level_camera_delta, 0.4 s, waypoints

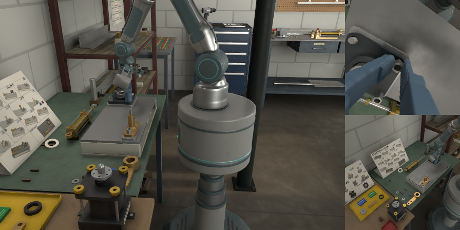R -216 514 1328, 1 100 0, 16 0 -99, 18. Base. Camera 1441, 0 41 91, 100 0 0

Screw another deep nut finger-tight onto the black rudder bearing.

R493500502501611500482 B500501500
